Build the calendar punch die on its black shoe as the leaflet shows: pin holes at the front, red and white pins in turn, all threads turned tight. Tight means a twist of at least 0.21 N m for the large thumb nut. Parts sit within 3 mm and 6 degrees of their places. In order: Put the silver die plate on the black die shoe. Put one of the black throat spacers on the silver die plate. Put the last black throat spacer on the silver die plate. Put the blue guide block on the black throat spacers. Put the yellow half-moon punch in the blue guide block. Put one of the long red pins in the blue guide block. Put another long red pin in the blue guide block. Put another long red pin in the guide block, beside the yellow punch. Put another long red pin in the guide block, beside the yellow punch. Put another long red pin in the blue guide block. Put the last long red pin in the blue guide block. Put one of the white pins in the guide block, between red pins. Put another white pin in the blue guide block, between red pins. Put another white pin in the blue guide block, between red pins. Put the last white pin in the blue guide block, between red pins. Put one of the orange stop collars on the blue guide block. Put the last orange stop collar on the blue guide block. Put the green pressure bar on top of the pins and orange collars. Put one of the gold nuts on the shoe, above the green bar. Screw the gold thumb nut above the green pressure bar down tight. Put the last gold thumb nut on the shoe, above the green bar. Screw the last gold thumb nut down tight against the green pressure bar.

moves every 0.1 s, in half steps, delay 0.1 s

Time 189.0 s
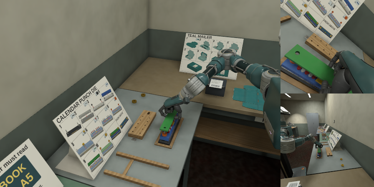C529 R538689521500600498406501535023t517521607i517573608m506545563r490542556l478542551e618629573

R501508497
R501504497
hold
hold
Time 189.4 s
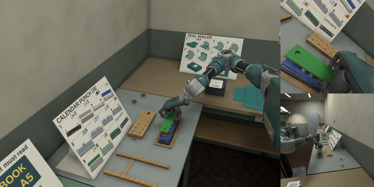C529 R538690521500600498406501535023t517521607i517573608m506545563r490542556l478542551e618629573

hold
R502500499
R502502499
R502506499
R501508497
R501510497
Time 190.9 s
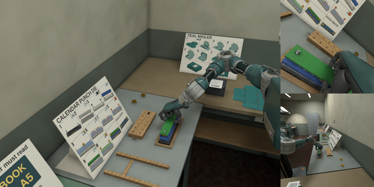C529 R538694521500600498406501535023t517521607i517573608m506545563r490543556l478542551e618631573

R502494499t500498500i500502500
R502484499t498498500i500502500
R501472497t499497500i500503499
R501466497t499492506i499508506m500499505r500499502l500499501
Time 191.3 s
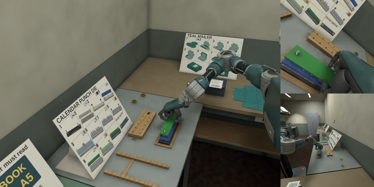C529 R538692521500600498406500535027t516518607i516575608m506545563r490542556l478542551e618630573

R501468497t500492508i499508508m500498507r500499506l501498505
R502480499i499506507m500499508r500499505l500498504
Rt499497503m500500506l501498506
Rm500500504r500500502
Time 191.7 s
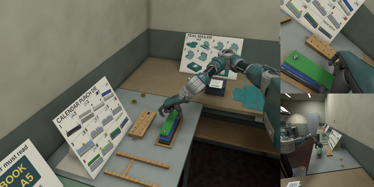C529 R538687521500600498406501535039t515510615i515584616m507543570r490541561l478540555e619629574

Rr500500502l501500504
Rr500500502l500500501
Rt501498502i501503503m499500505r500500502
Rt503492506i503510507m499503521r500500502
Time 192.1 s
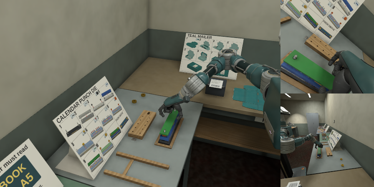C529 R538687521500600498406501535041t515508616i515585617m506543575r490541564l478539559e619629574

Rt502486508i504513508m498525543r500500502
Rt499483505i505516504m500549544l501500501
Rt498488501i506510501m501557527
Rt499495499m502535507
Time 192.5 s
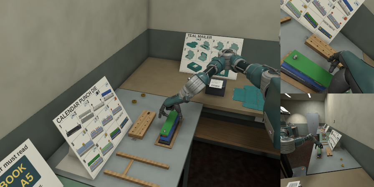C529 R538687521500600498406501535091t515490624i521605624m505588625r490540566l479539559e619629573

Rt500498500i502501500m501518500
hold
Rt500499500
R501498497i500499500m500499500
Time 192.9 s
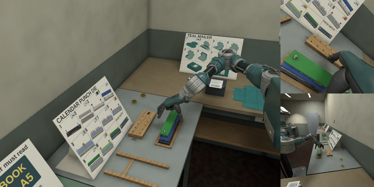C529 R538687521500600498406501535096t515488623i523605624m506606625r490541566l479539560e619629573

R497492508t500505501i500494501m500493500
R492480524t500511502i500489501m500488500
R483478548t500511501i501492500m500488500e526486507
R475482572t500512500i501495498m500488500e530484507
